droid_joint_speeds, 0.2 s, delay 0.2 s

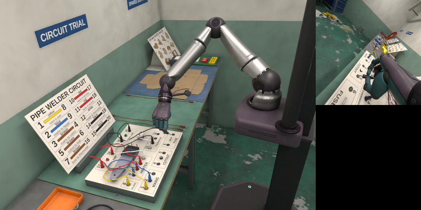R joints 22 57 57 103 6 35 -95, 418 285 908, -3 19 -98, -29 94 19, 0, tips 17 34 107, 21 54 108, 6 45 63, -10 42 56, -22 42 51. Torso joints 684. Base. Camera -59 1083 1591, 46 -73 -50, -86 -50 -7

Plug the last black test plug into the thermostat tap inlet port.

[0.34, 0.38, 0.27, 0.05, -0.21, -0.13, -0.64, 1.00, 0.000, 0.000, 0.000, 0.000, 0.000, 0.000, 0.000, 0.000, 0.000, 0.000, 0.000, 0.000, 0.000, 0.000, 0.000, 0.000, 0.000, 0.000, 0.00]
